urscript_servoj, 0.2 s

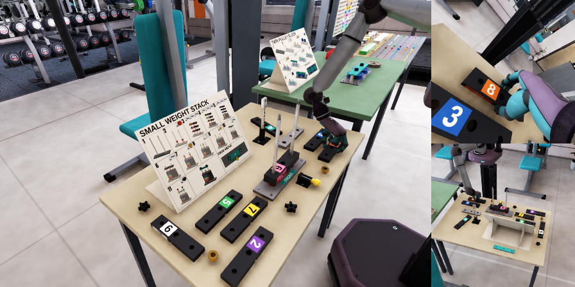R joints 3 84 26 83 -24 60 -162, 375 121 18, -6 11 -99, -98 -18 4, 40, tips 15 20 124, 24 75 125, 6 75 125, -10 40 61, -21 39 55. Torso joints 832. Base. Camera 11 1028 640, 66 -51 -56, -64 -77 -5
servoj([0.0541, 1.4601, 0.4614, 1.4443, -0.4240, 1.0398, -2.8195])
rq_move(150)
set_thumb([0.015, 0.020, 0.124])
set_index([0.024, 0.075, 0.125])
set_middle([0.006, 0.075, 0.125])
set_ring([-0.010, 0.040, 0.061])
set_little([-0.021, 0.039, 0.055])
set_torso([0.832])
set_base([0.000, 0.000, 0.0000])

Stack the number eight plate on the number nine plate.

servoj([0.0645, 1.4128, 0.4735, 1.4848, -0.4161, 1.0518, -2.8111])
rq_move(188)
set_thumb([0.019, 0.060, 0.109])
set_index([0.021, 0.053, 0.119])
set_middle([0.005, 0.054, 0.117])
set_ring([-0.010, 0.040, 0.058])
set_little([-0.021, 0.039, 0.053])
